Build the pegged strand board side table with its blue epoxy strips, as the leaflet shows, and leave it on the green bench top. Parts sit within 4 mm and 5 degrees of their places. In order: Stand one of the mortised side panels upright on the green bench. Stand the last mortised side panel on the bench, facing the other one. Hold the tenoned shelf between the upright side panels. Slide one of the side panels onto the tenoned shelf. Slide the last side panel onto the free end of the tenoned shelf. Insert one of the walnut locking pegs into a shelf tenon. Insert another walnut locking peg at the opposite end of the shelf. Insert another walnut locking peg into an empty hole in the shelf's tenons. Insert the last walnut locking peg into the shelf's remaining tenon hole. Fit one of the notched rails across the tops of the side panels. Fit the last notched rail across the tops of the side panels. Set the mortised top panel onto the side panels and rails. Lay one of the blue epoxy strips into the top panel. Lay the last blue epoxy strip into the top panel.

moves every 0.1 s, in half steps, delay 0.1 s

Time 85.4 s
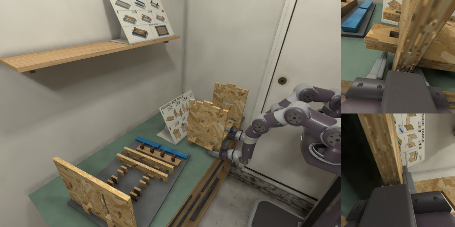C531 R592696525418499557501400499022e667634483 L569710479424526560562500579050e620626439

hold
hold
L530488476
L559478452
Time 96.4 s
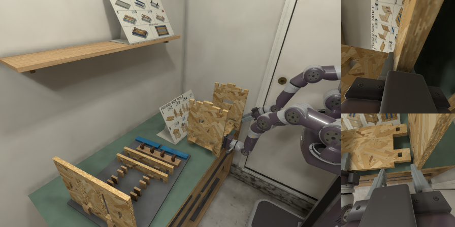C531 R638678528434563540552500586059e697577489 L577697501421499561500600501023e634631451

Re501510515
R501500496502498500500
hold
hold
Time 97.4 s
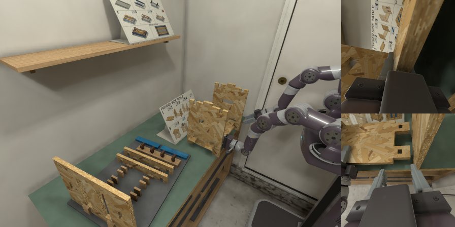C531 R640679528431562538548500587059e697579491 L577697501421499561500600501023e634631451

L500494498507500496500
hold
L500494498507500496500
hold
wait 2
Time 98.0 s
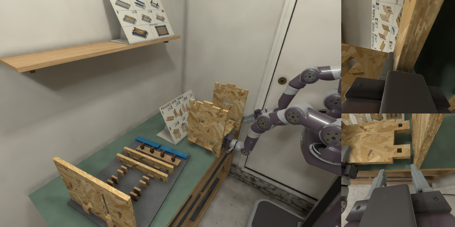C531 R640679528431562538548500587059e697579491 L577696501421499561501600503023e634631451

R507524512507504512495
R516550528515510522500
R522564536518512527500
R523562534518512529500
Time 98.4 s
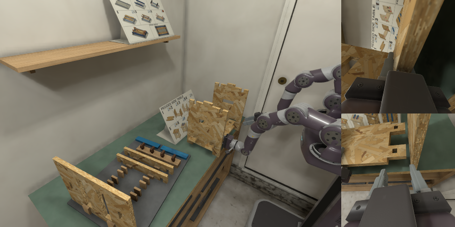C531 R641688533426549546553499585054e694592497 L577696501421499561501600503023e634631451

R525562533518512527500
R521556532519512525500
R507546532514510520500e473594545 Le499502498
R488536532509508514500
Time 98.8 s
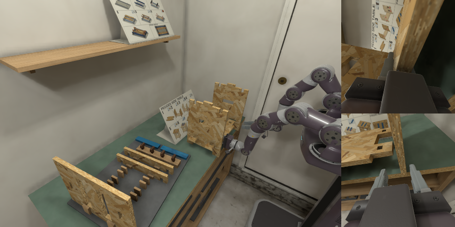C531 R644700541423529557559500581054e692615504 L577696501421499561501600503023e634631450

R471526534 L500496498
R459516533
R455514534
R453514534
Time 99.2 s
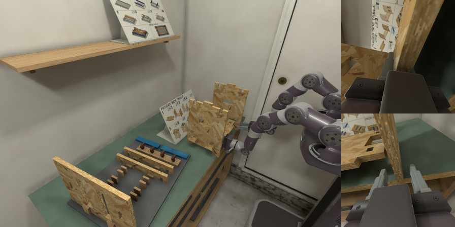C531 R636705549423526559561500579054e688623507 L577696501421499561501600503023e634631450

R453514534
R457512533
R475506519
R491500504
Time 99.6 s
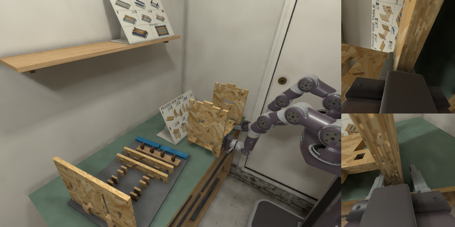C531 R628708555423526559561500579054e685627508 L577696501421499561501600503023e634631451

R500496498
hold
R500498498500500500460
R500498498500500500460
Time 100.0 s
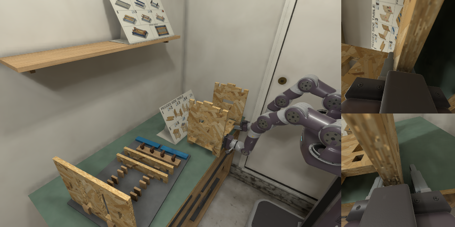C531 R628708555423526559561500579054e685627508 L577696501421499561501600503023e634631450

R500496498502500500460
R500496498502500500490
R500496498500500500490
R500496498500500500490
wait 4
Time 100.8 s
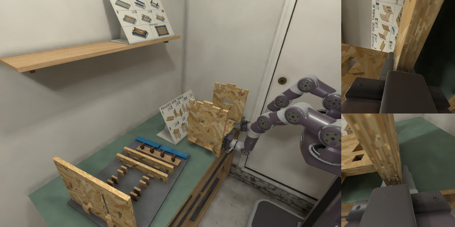C531 R628708555423526559561500579022e685627508 L577696501421499561501600503023e634631451

R498496491
R495496485500498500500
R492496482
R492496482
R492496484
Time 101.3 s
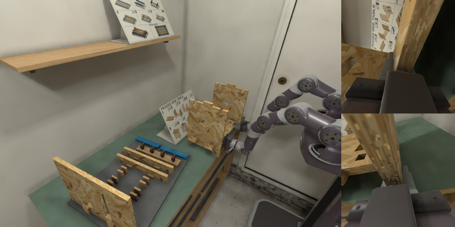C531 R627708554424526560562500579022e684627506 L577696501421499561501600503023e634631451

R492496484
R492496484
R491498486
hold
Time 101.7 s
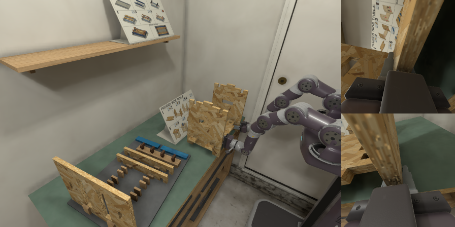C531 R625708552424526560562500579022e683627505 L577696501421499561501600503023e634631451

R496498491
hold
hold
R495498488
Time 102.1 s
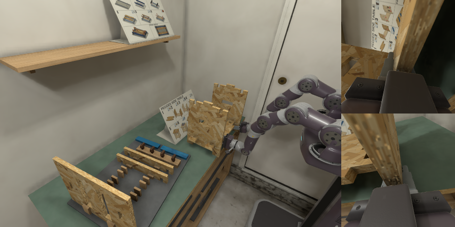C531 R625708551423526559561500579022e683627505 L577696501421499561501600503023e634631450

R488498481
R484498473500498500500
R480498471
R480498471
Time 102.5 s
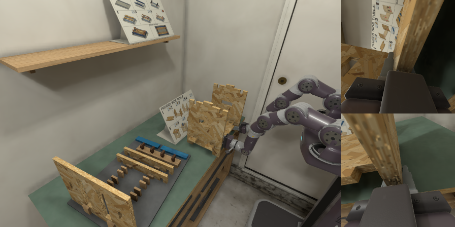C531 R623708548425526560562500578022e680627501 L577696501421499561501600503023e634631451

R480498471
R480498471
R480496471
R478496470
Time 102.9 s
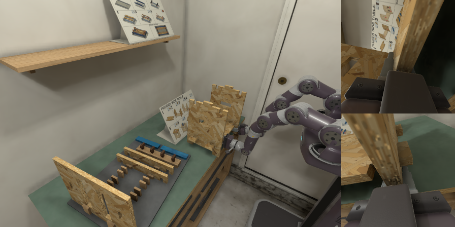C531 R619708544425526560562500578022e677627498 L577696501421499561501600503023e634631451

R480496471
R486496480
hold
hold
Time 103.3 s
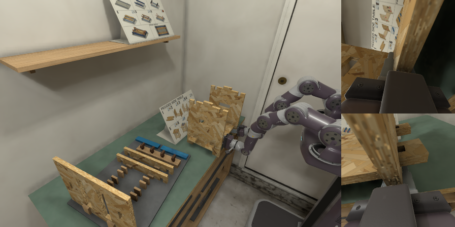C531 R616708540424526560562499578022e676627495 L577696501421499561501600503023e634631451

hold
L500496498505500497522
hold
hold
